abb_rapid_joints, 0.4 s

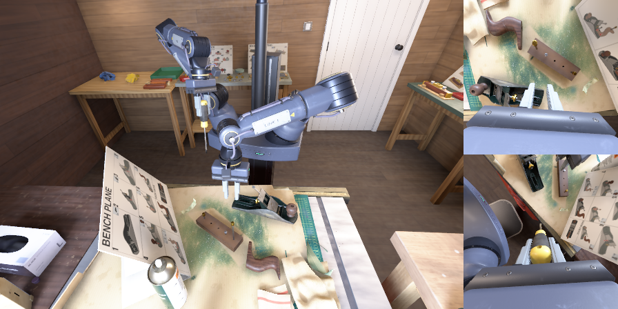R joints -85 -16 -40 121 -33 75 -18, 303 -139 319, 25 7 -97, 92 -34 21, 32. L joints 8 56 49 88 -66 73 -111, 520 47 142, 12 2 -99, 15 -99 0, 24. Torso joints 587. Base. Camera 971 238 670, -75 -30 -59, -34 94 -5
T_ROB_R: MoveAbsJ [-84.6,-15.6,-40.1,121.2,-32.9,74.5,-17.5], vmax, fine, tool0;
T_ROB_R: g_MoveTo 32.0;
T_ROB_L: MoveAbsJ [7.5,55.6,48.6,88.0,-65.6,72.7,-110.6], vmax, fine, tool0;
T_ROB_L: g_MoveTo 24.2;
Set_torso [587.0];
Set_base [0.0,0.0,0.0];

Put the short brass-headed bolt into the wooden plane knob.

T_ROB_R: MoveAbsJ [-84.6,-15.7,-39.9,121.1,-32.8,74.8,-17.5], vmax, fine, tool0;
T_ROB_R: g_MoveTo 0.5;
T_ROB_L: MoveAbsJ [0.5,66.0,50.9,71.9,-63.6,81.5,-141.0], vmax, fine, tool0;
Set_torso [586.0];
